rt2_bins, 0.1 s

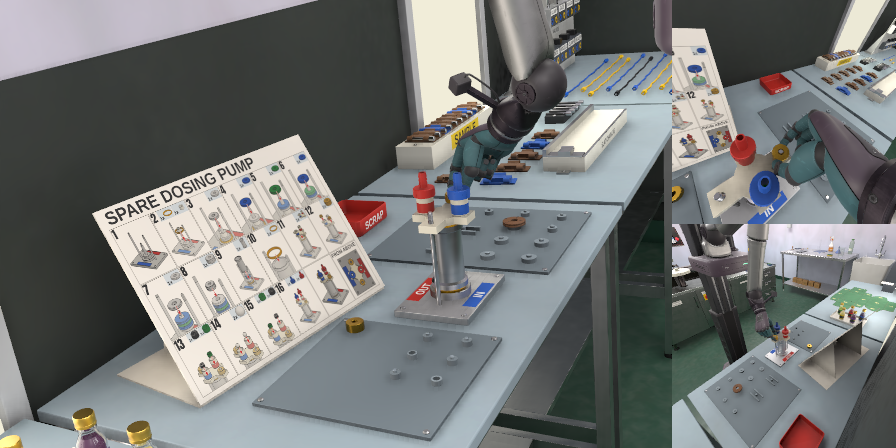R 485 -47 964, 38 27 -88, 57 -82 0, 12, tips 15 27 124, 15 64 125, 7 45 63, -10 42 56, -22 41 51. Base. Camera -13 1119 1369, 50 -80 -32, -86 -49 -13

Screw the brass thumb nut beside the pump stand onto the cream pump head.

0 129 128 128 128 128 151 255 127 124 129 127 133 129 128 128 128 128 127 128 128 128 128 128 128 128
